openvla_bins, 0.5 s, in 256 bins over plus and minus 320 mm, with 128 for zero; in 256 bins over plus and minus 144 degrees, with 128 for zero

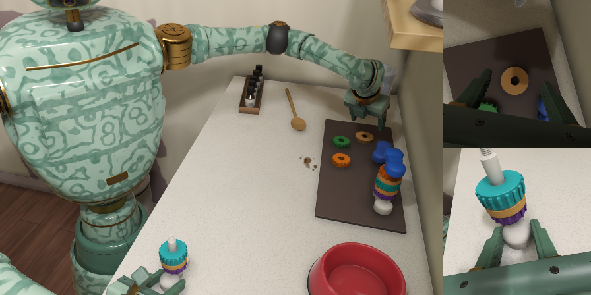R -102 261 755, 43 -12 89, 88 27 -39, 39. L 428 -78 1135, 33 50 80, 74 39 -55, 72. Base. Camera 667, 0 -82 -58

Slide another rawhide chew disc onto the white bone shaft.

128 128 128 128 128 128 0 130 129 132 128 127 127 168 128 128 128
